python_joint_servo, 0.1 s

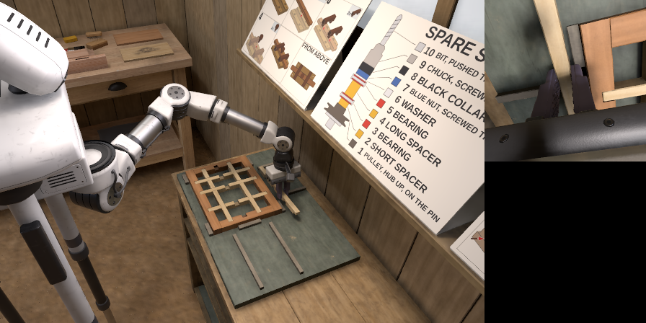R joints -43 103 111 87 71 67 -125, 810 14 843, 0 -9 -100, -100 4 0, 15. Torso joints 630. Base. Camera 271 -795 1770, 33 70 -63, 90 -43 0
arm.servo_j([-0.756, 1.792, 1.936, 1.510, 1.238, 1.177, -2.173])
arm.gripper.move(0.015)
torso.move(0.630)
base.move(0.000, 0.000, 0.000)

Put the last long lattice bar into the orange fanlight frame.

arm.servo_j([-0.764, 1.815, 1.918, 1.517, 1.219, 1.196, -2.170])
arm.gripper.move(0.000)
